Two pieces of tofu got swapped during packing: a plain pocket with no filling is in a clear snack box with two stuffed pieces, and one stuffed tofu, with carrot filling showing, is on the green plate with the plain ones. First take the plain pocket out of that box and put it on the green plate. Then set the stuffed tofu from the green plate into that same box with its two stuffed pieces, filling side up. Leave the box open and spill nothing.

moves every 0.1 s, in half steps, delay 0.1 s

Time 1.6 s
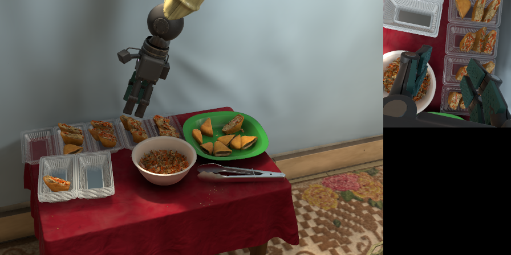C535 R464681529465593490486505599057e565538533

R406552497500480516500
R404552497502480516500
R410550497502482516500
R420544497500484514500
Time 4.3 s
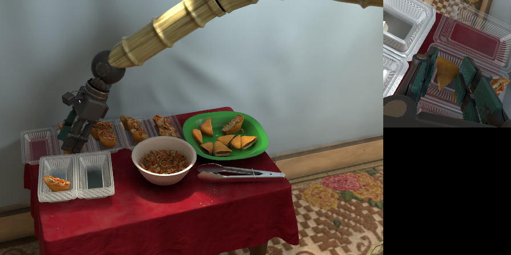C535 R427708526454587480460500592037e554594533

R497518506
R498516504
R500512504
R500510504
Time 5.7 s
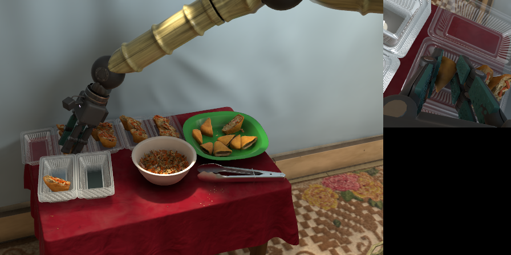C535 R426712528454587480460500592019e554599532

R502492500
R502472500
R504448502
R508432501
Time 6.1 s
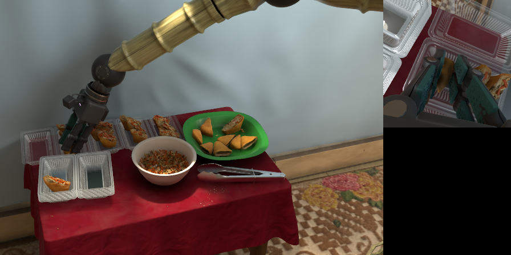C535 R426707528454587480460500592019e554592534

R522428503500500498500
R544432505501500494500
R568448506503500490500
R588470502506500487500
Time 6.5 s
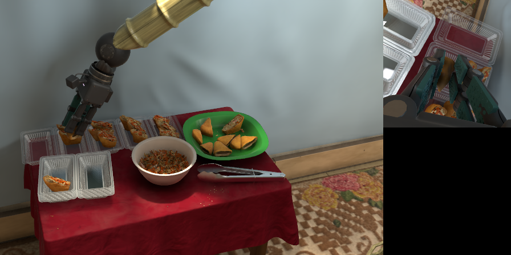C535 R431694529455587481460500592019e557577538

R600486504506500485500
R606492506504500484500
R608496507504500484500
R608500505506500485500
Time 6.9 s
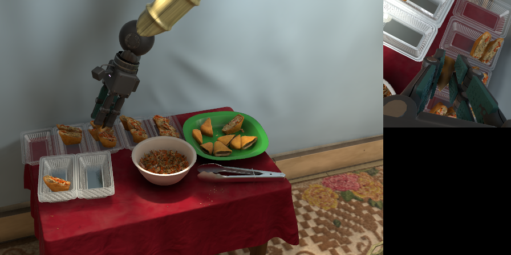C535 R455689530464592484461500592018e563552541

R606500503506500485500
R606502503506500485500
R606506504506500485500
R606510504506500485500
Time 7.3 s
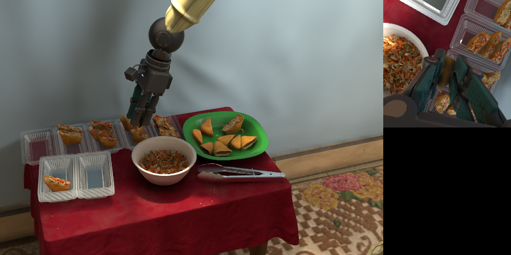C535 R478688531473596489461500592018e568538539

R606512504506500485500
R606514503506500483500
R604516504506500485500
R604520504506500485500
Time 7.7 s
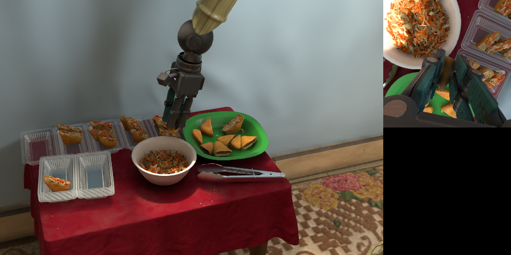C535 R501691531483598493461500592018e570529535

R606522504506500485500
R604522504506500485500
R598520504506500487500
R588518504506500487500
